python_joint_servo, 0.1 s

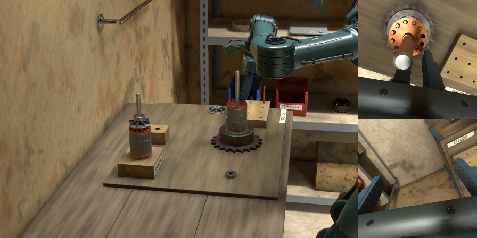R joints 147 54 -108 124 -47 97 -113, 290 -202 1194, 0 0 -100, 0 100 0, 110. L joints 87 57 -87 126 -104 92 93, 404 225 983, 21 9 -97, 42 -91 1, 17. Torso joints 413. Base. Camera -180 1789 1579, 42 -82 -38, -89 -45 -2
right.servo_j([2.568, 0.945, -1.877, 2.160, -0.817, 1.700, -1.967])
right.gripper.move(0.110)
left.servo_j([1.517, 1.002, -1.518, 2.203, -1.816, 1.599, 1.627])
left.gripper.move(0.017)
torso.move(0.413)
base.move(0.000, 0.000, 0.000)

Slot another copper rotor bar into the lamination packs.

right.servo_j([2.568, 0.946, -1.878, 2.161, -0.818, 1.701, -1.968])
left.servo_j([1.526, 0.984, -1.510, 2.199, -1.804, 1.614, 1.647])
